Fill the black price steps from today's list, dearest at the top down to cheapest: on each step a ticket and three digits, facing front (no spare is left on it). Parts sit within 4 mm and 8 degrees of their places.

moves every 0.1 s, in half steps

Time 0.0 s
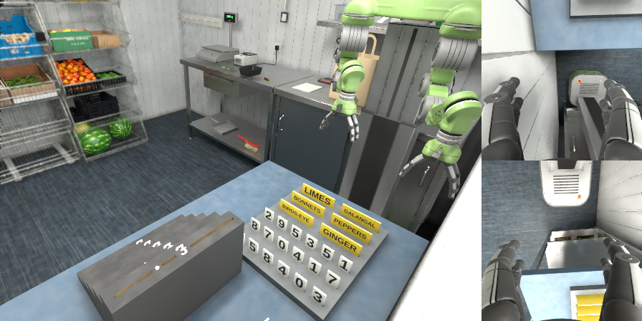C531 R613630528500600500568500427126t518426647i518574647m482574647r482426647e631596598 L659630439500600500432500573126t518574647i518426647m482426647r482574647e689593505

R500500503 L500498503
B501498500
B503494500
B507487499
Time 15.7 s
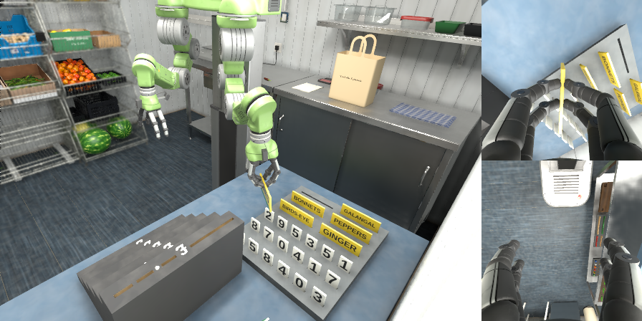C531 R415630520500600500570500429126t518426647i518574647m482574647r482426647e431596590 L522630432513599501598486515001t518509644i518492644m482492644r482508644e503596502

L390486468499540494500
L387488472499540494500
L387488474499540494500
L388490477498540493500
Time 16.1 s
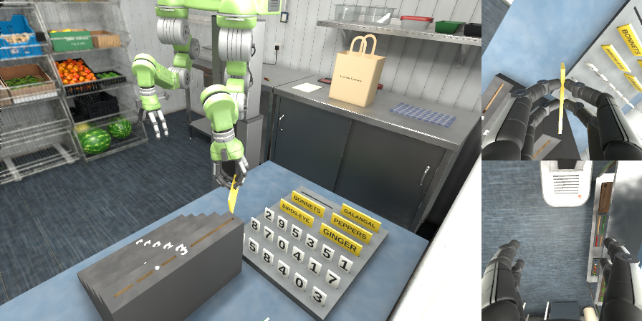C531 R415630520500600500570500429126t518426647i518574647m482574647r482426647e431596590 L499628425519598497597481486001t518509644i518492644m482492644r482508644e498594499

L387492482497540495500
L387494484497538495500
L386498486497536495500
L386506489497536495500e461502482
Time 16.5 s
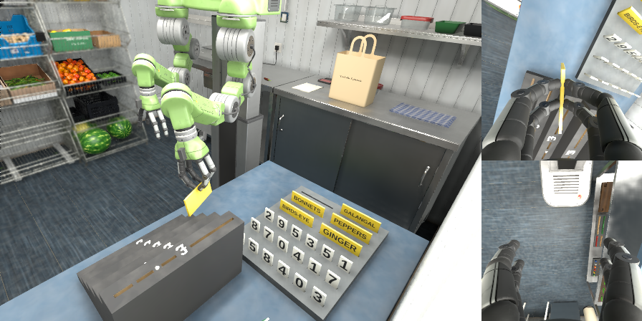C531 R415630520500600500570500429126t518426647i518574647m482574647r482426647e431596590 L475627421522597489589475461001t518509644i518492644m482492644r482508644e490594494

L391518490495536496500e462502487
L398532490495534496500e463510489
L416554490494532498500
L440570488494528498500
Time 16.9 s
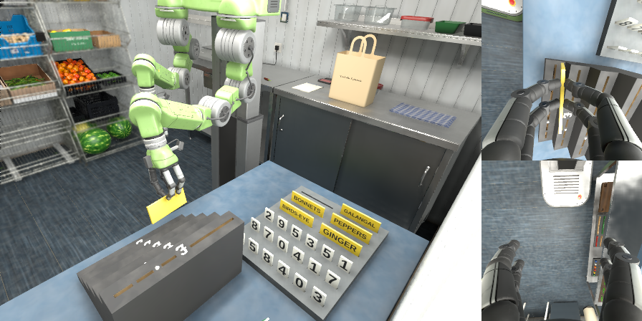C531 R415631520500600500570500429126t518426647i518574647m482574647r482426647e431596590 L454636418522596481576471442001t518509644i518492644m482492644r482508644e483597491

L470568489496522499500
L492558491497516500500
L505542494
L508528496497504500500
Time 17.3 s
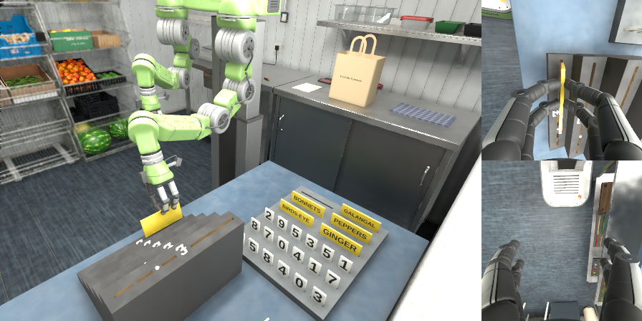C531 R415630520500600500570500429126t518426647i518574647m482574647r482426647e431596590 L452647416521595478570469435001t518509644i518492644m482492644r482508644e482604492

L506514499
L503504500
hold
hold
L501506506498498499500
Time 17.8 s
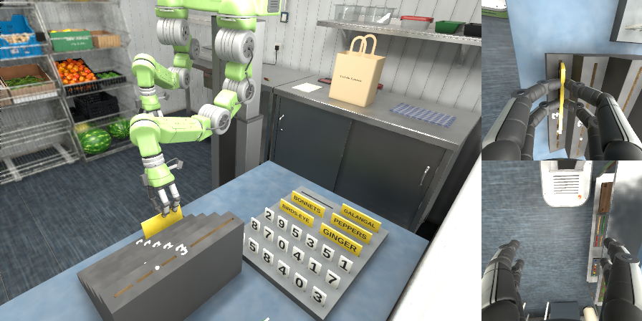C531 R415630520500600500570500429126t518426647i518574647m482574647r482426647e431596590 L452649415521595477569469435001t518509644i518492644m482492644r482508644e482605492

L501512506
L502510507500498497500
L501504506502498497500
L498502506504500498500
